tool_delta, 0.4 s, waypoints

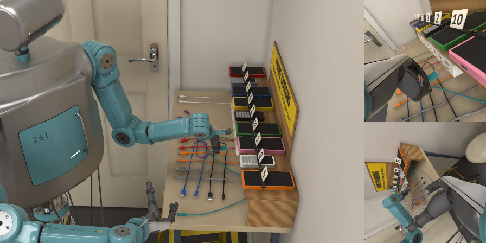R -53 871 908, 8 -21 98, 59 80 12, 96, tips 15 -12 123, 21 106 124, 4 106 125. L 139 998 1286, 31 95 -1, -3 0 -100, 0, tips 17 -38 107, 19 -52 109, 7 -45 62. Base. Camera 1072, 0 56 83, 100 0 0

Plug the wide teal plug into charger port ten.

R500500500t500500500 L510500499501483500501t501491495i502509494m500500500 B500500500
